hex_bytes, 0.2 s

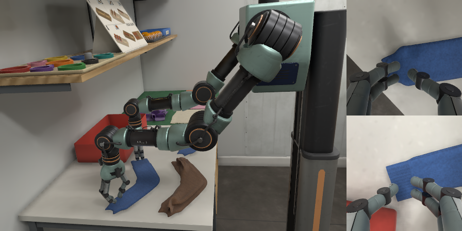R -200 590 1182, 2 100 -2, 14 -2 -99, 20, tips 0 -18 145, 12 19 146, -12 18 146. L -249 590 868, -4 100 6, 75 -1 66, 12, tips 0 14 143, 12 -15 145, -12 -16 145. Base. Camera 630, -2 32 95, 100 7 0

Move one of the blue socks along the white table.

80180484D8327D868ACF38008008008008008008008008007F07FA8497EE7A4687CF680084E81A8007BF8128007CE812800800800
